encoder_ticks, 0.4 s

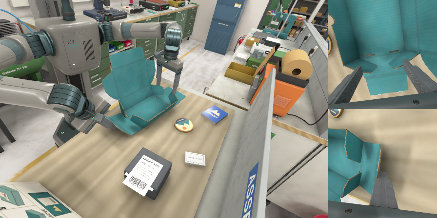R joints 106 48 -105 86 -52 68 32, 666 -217 51, 1 55 -84, -1 -84 -55, 0. L joints 103 26 -88 82 -80 99 -35, 672 133 97, 1 0 -100, -100 4 -1, 99. Torso joints 547. Base. Camera 1091 -508 584, -41 65 -64, 78 62 12
3253,2589,848,3030,1462,2820,2408,0,3225,2339,1046,2977,1142,3173,1645,99,547,0,0,2048

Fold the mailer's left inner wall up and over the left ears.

3243,2592,855,3027,1479,2808,2394,0,3217,2338,1043,2978,1141,3168,1644,99,547,0,0,2047
